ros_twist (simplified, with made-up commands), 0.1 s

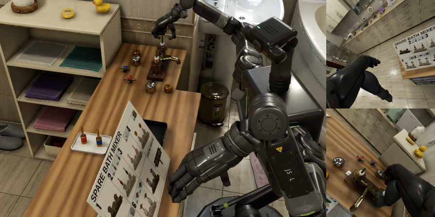R 299 -679 971, 0 1 -100, 98 -18 0, 24, tips 16 18 110, 17 70 107, 6 43 74, -10 40 66, -21 39 60. L 406 393 1215, 0 0 -100, -100 0 0, 96, tips 15 12 123, 21 -106 124, 4 -106 125, -13 -107 122, -28 -104 102. Base. Camera 579 870 1838, -14 -76 -64, -99 16 2

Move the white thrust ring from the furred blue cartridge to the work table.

right_twist: {linear: {x: -0.011, y: -0.193, z: -0.093}, angular: {x: 0.00, y: 0.00, z: 0.00}}
right_gripper: {position: 0.024}
right_thumb: {thumb_x: -0.001, thumb_y: -0.023, thumb_z: 0.005}
right_index: {index_x: 0.000, index_y: 0.000, index_z: 0.000}
right_middle: {middle_x: 0.000, middle_y: 0.000, middle_z: 0.000}
right_ring: {ring_x: 0.000, ring_y: 0.000, ring_z: 0.000}
right_little: {little_x: 0.000, little_y: 0.000, little_z: 0.000}
left_twist: {linear: {x: 0.000, y: 0.000, z: 0.000}, angular: {x: 0.00, y: 0.00, z: 0.00}}
left_gripper: {position: 0.096}
left_thumb: {thumb_x: 0.000, thumb_y: 0.000, thumb_z: 0.000}
left_index: {index_x: 0.000, index_y: 0.000, index_z: 0.000}
left_middle: {middle_x: 0.000, middle_y: 0.000, middle_z: 0.000}
left_ring: {ring_x: 0.000, ring_y: 0.000, ring_z: 0.000}
left_little: {little_x: 0.000, little_y: 0.000, little_z: 0.000}
cmd_vel: {linear: {x: 0.000, y: 0.000}, angular: {z: 0.00}}
